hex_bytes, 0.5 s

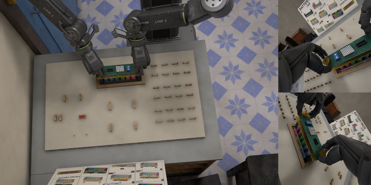R -231 1248 521, -7 100 -5, 58 -1 -81, 18, tips 12 23 104, 20 53 106, 5 54 105, -8 36 47, -18 35 43. L -76 1249 532, -6 100 -1, -22 -1 98, 33, tips 13 -16 104, 20 -63 106, 5 -62 105, -8 -33 55, -18 -33 50. Base. Camera 1364, -5 95 32, 100 6 0

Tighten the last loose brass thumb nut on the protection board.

800800800800800800F60800800800800800800800800800800800800800800800800800800800800800BDE7F97B98008018898017FC8657F9800800800800800800800800800
